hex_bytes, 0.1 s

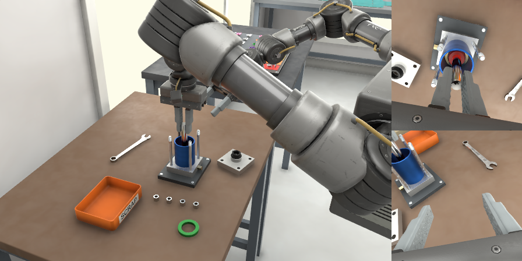R 34 557 1041, -69 50 -52, -60 0 80, 70. L -32 516 850, 0 100 0, -92 0 38, 15. Base. Camera 658, 0 53 85, 100 0 0

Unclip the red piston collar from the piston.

8008008008008008005D17FE7F6733800800800FF8800800800
